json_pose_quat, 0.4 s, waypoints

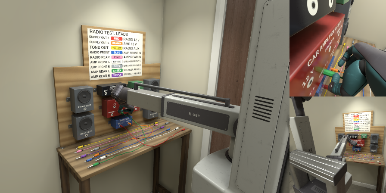R 814 142 1018, 49 8 -87, 16 -99 -1, 6, tips 18 30 104, 18 66 105, 6 36 86, -9 31 76, -18 32 67. Base. Camera -273 644 1419, 83 -50 -24, -51 -86 2
{"arm": {"position": [0.814, 0.142, 1.018], "rotation": [0.023, -0.964, -0.076, -0.254], "gripper": 0.006, "thumb": [0.018, 0.030, 0.104], "index": [0.018, 0.066, 0.105], "middle": [0.006, 0.036, 0.086], "ring": [-0.009, 0.031, 0.076], "little": [-0.018, 0.032, 0.067]}, "base": [0.000, 0.000, 0.000]}

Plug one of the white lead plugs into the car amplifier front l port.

{"arm": {"position": [0.753, 0.005, 1.006], "rotation": [-0.021, -0.957, 0.144, -0.252], "middle": [0.006, 0.036, 0.087], "ring": [-0.009, 0.031, 0.078], "little": [-0.018, 0.032, 0.071]}}
